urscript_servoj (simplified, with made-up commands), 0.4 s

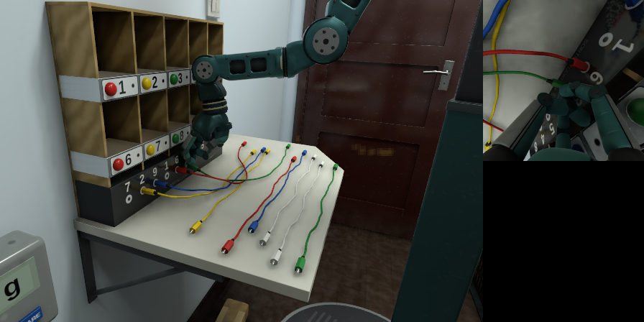R joints -32 18 64 3 -94 13, 453 222 50, 44 15 -88, 84 29 47, 11, tips 0 29 106, 2 1 144, -9 5 149. Torso joints 819. Base. Camera -150 751 353, 60 -72 -35, -76 -65 4
servoj([-0.5593, 0.3062, 1.1216, 0.0494, -1.6360, 0.2275])
rq_move(237)
set_thumb([0.000, 0.029, 0.106])
set_index([0.002, 0.001, 0.144])
set_middle([-0.009, 0.005, 0.149])
set_torso([0.819])
set_base([0.000, 0.000, 0.0000])

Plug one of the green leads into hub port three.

servoj([-0.5682, 0.2723, 1.1670, 0.0505, -1.6450, 0.2324])
rq_move(223)
set_thumb([0.000, 0.029, 0.107])
set_index([-0.009, -0.006, 0.135])
set_middle([0.011, -0.007, 0.133])
set_base([0.000, 0.000, -0.0003])
